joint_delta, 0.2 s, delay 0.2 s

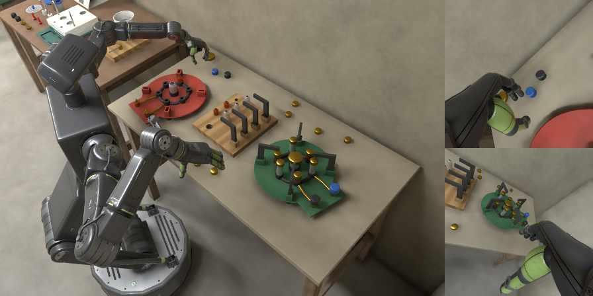R joints 62 107 -23 133 -76 82 -145, 298 -360 1154, 1 0 -100, 100 -1 1, 96, tips 15 -12 123, 21 106 124, 4 106 125, -13 107 122, -28 104 102. L joints 89 63 -94 83 68 -54 40, 588 415 940, 0 -1 -100, -98 -19 0, 39, tips 15 -20 124, 24 -74 125, 6 -74 125, -10 -40 66, -21 -39 60. Torso joints 409. Base. Camera 113 -1066 2082, 23 61 -76, 91 -41 -6

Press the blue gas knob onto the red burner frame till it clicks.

R499499504499501503500500 L447346486256479551557501t500500500r500499500l500500500 T499
